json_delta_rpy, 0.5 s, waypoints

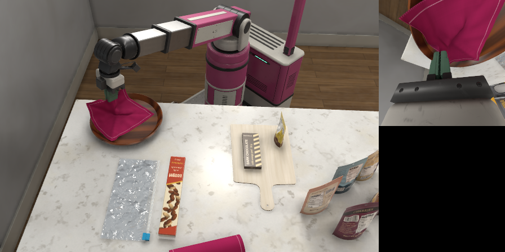R 709 151 85, 12 0 -99, -7 100 0, 2. Camera 1140 1069 986, -44 -51 -74, -75 66 -1

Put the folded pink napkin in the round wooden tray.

{"arm": {"position": {"x": -4.3, "y": 68.4, "z": -10.5}, "rotation": {"roll": -14.8, "pitch": -2.2, "yaw": -0.2}, "grip": 0.01}}
